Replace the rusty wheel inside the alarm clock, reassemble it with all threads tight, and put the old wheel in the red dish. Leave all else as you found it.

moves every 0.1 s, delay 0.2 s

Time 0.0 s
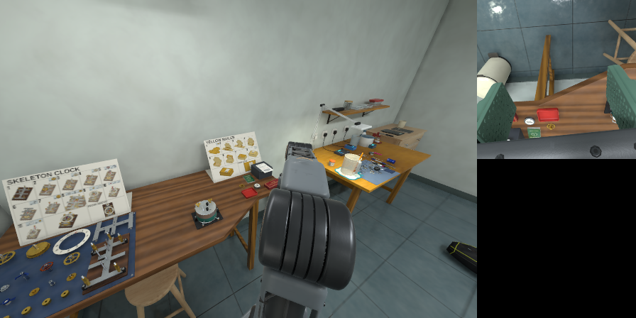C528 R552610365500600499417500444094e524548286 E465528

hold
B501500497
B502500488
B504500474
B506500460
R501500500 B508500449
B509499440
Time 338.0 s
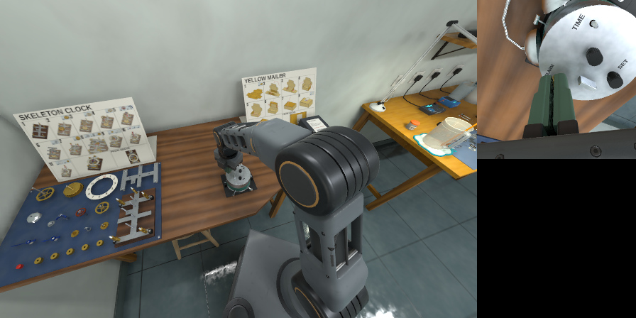C552 R496644344500600501582501443001e533550281 E517552

R501500500500563501500
R501500500499562501500
R501500499499562501500
R501500499499563501500
R501500499500563501500
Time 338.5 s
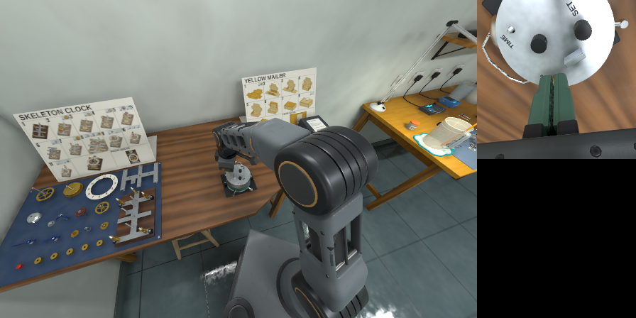C552 R496644345500600500473501404001e532550281 E517552

R501500499500563501500
R501499499500563500500
R501499499500563500500
R501499499500562501500
R501499499500562501500
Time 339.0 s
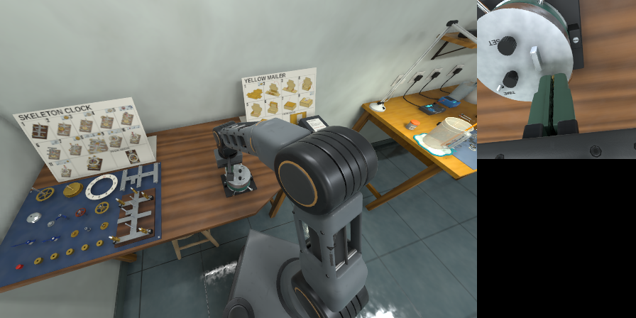C552 R496644345500600500401500484001e532550281 E517552

R501499499500563501500
R500499499499563500500
R500499499499563501500
R500499499499563501500
R500499499500563501500
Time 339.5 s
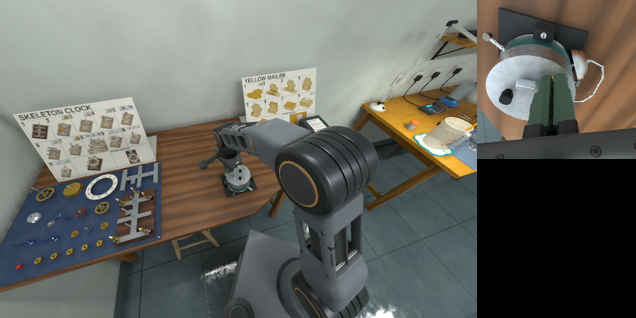C552 R496644345500600500442500582001e532550281 E517552

R500499499500562501500
R500499500500562501500
R500499500499559501528
R500499500500538501500
R500499500500515501500
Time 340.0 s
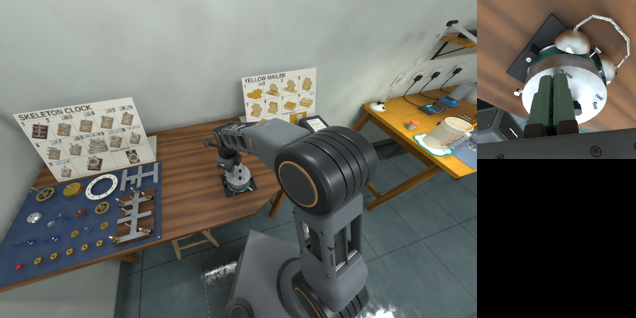C552 R496644344501600500549499587001e532550281 E517552

hold
R500500500500500500500
hold
R500500500500496500500
R500500500500475500500
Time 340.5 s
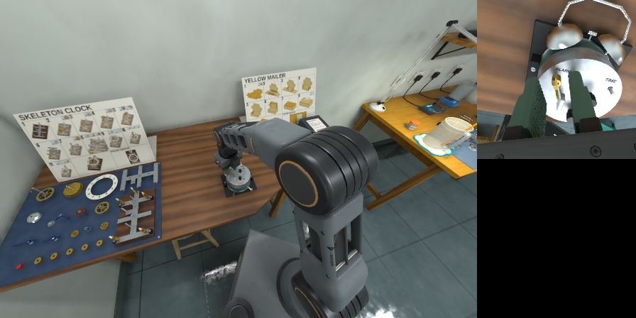C552 R496644344500600500575500566029e532550281 E517552

R500500500500452500500
R500500500500439500500
R501500500501437500500
R501500500501437500500
R500500500500438500500
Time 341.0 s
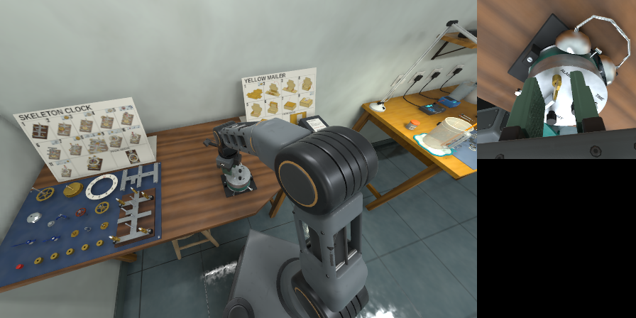C552 R495644344500600500528500596029e532550282 E517552

R500500500500438499500
R500500500500437499500
R500500500500437500500
R500500500500437500500
R500500500500438500500
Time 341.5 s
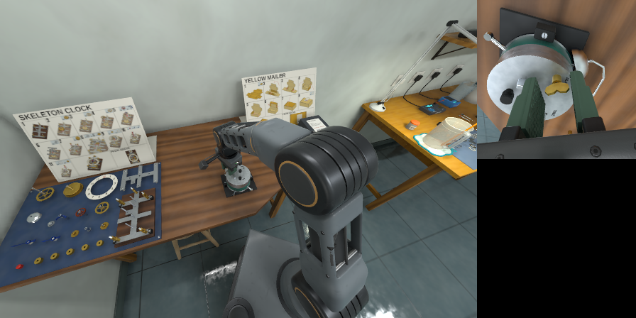C552 R496644344500600500426500567029e532550281 E517552

R500499500500442500471
R500500500500462500500
hold
hold
R500500500500500500500
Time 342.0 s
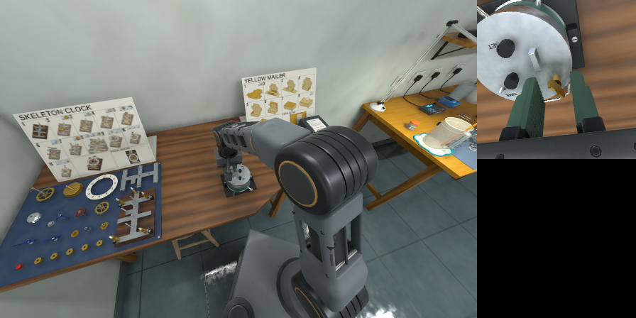C552 R496644345500600500403500474029e532550281 E517552

hold
hold
hold
hold
hold
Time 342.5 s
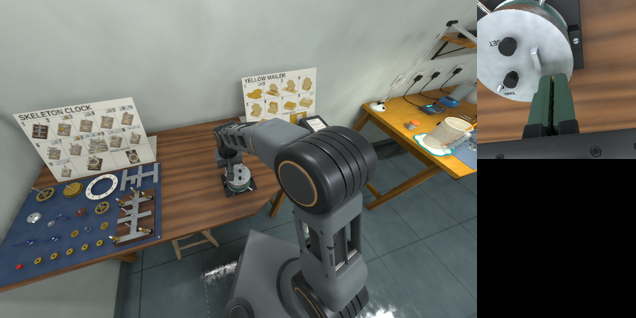C552 R496644344500600500404500472002e532550282 E517552

R500500500500520500500
R500500500500539500500
R500499500500548500500
R501499500500549500500
R501499500500549500500
R501499500500548501500
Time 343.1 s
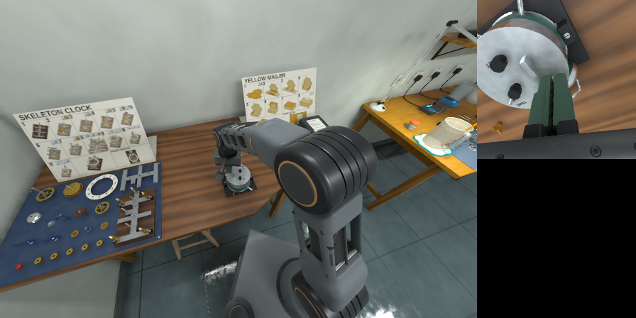C552 R496644344500600500401500516001e532550282 E517552

R501499500500541501500
R501499500500532500500
R501499500499519500500
hold
hold
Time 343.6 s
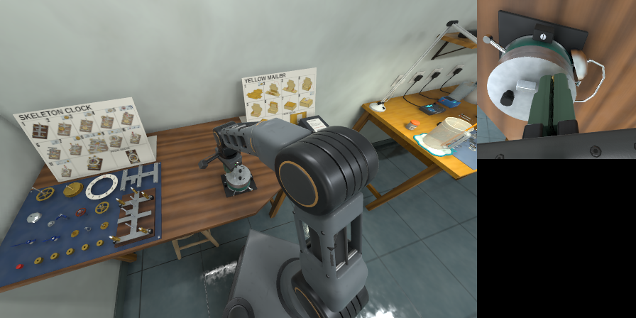C552 R496644344500600500439500579001e532550281 E517552

hold
R501499500500500500519
hold
hold
hold
R500500500
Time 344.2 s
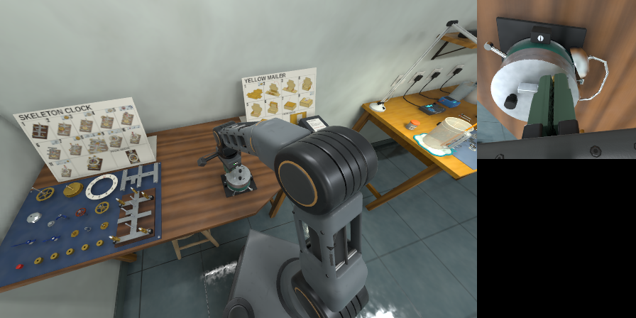C552 R496644345500600500445500583007e532550282 E517552

hold
R500494500500498500504
R501481500500493500500
R511474508500483500500
R526475521500470500500
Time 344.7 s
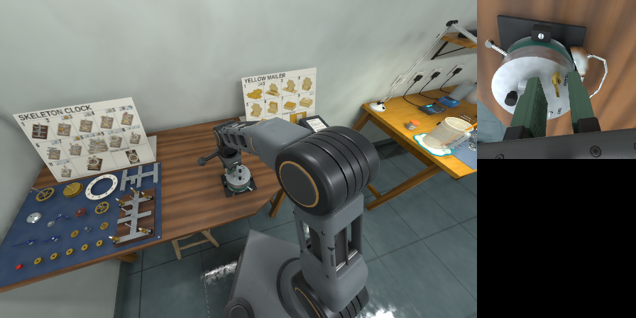C552 R496642345500600500443500582024e533550281 E517552

R538487533500461500500
R544503538500457500500
R545516539500457500500
R545523539501457499500
R543527537501457499500
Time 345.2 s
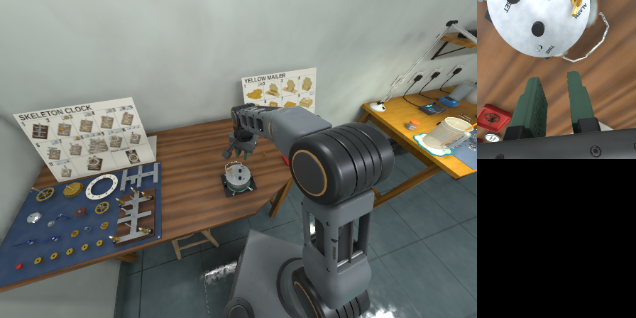C552 R509635356500600500409500543024e538550284 E517552

R541530535501457499500
R536531531501460500500
R531529526501466500500
R522524519500474499500
R514519512500482499500
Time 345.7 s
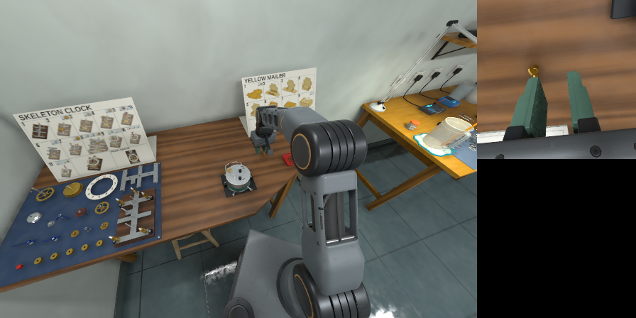C552 R533650375499600500407499463024e543559299 E517552

R506513506501489500500
R502506502501495500500
hold
hold
hold
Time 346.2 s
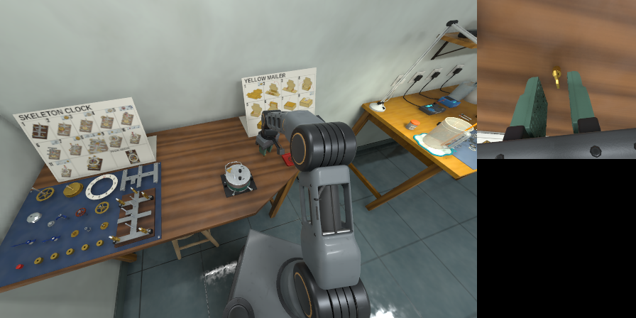C552 R538657380500600500419500442024e546566306 E517552

R500505500
R501510500500499500500
R501512499
R500510499500499500500
hold
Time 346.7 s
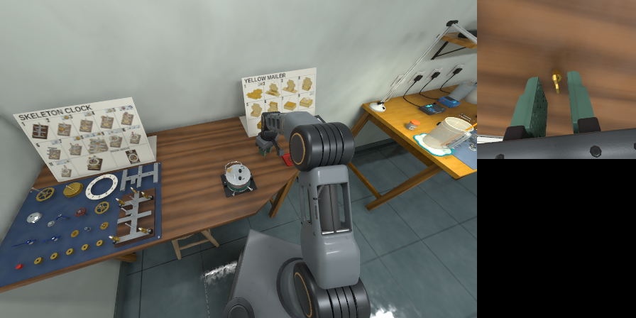C552 R538660380500600500419500441024e546566306 E517552

R500502500
hold
R500500500500500500476
hold
hold
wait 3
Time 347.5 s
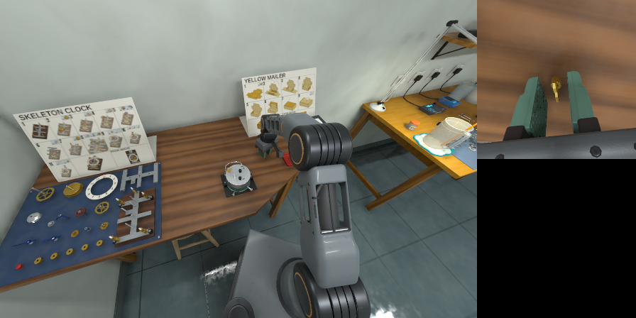C552 R538662380500600500419500441024e546567307 E517552

hold
hold
hold
hold
R498490497500489500500
R494481493500476500500
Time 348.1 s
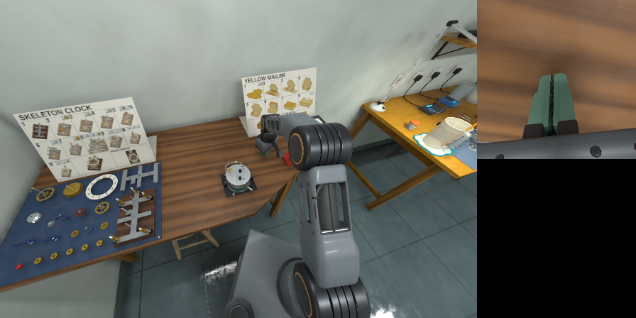C552 R538662380500600500419500441001e546567307 E517552

R487475485500461500500
R481476478500449500500
R478477474500443500500
R477478473500443500500
R477480473500443500500
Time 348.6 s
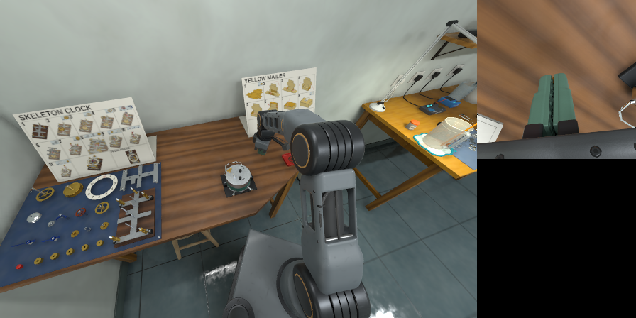C552 R533653374500600500459500409001e544561301 E517552

R476481472500442500500
R476483472500442499500
R476484472500443499500
R477487473500447500500
R479491475500453500500
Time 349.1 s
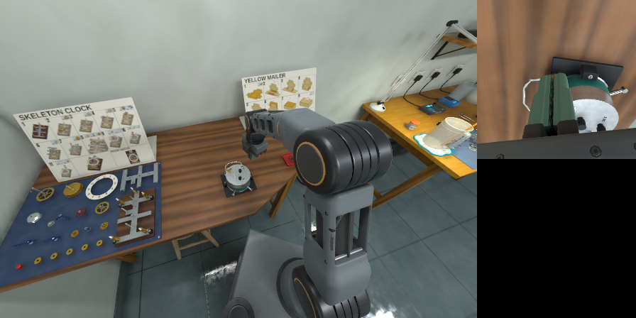C552 R519642359500600500566500425001e541551288 E517552

R484498482499464500500
R490502489499475500500
R496503495500487500500
hold
hold
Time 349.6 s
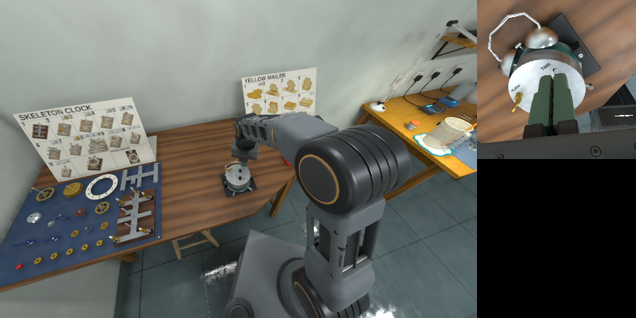C552 R511639349500600500598500482001e539548280 E517552

hold
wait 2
R500502501
R500504501
R500506500
R500506500
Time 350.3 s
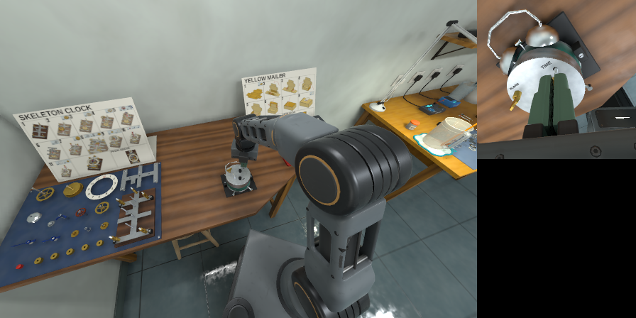C552 R511640349500600501599500483001e539548280 E517552

R500505500
R500505500
R500505500
R500505500
R500505500
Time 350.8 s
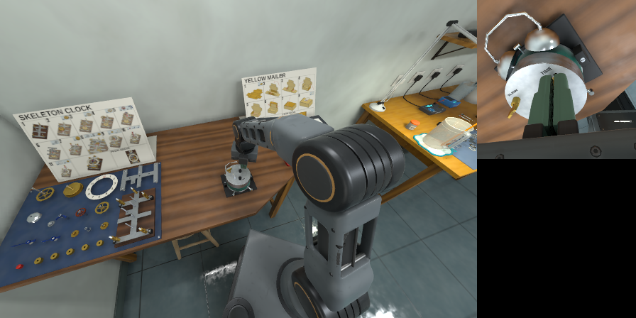C552 R511643349500600500599500483001e538548281 E517552

R500504500
R500504500
R500500500
hold
hold
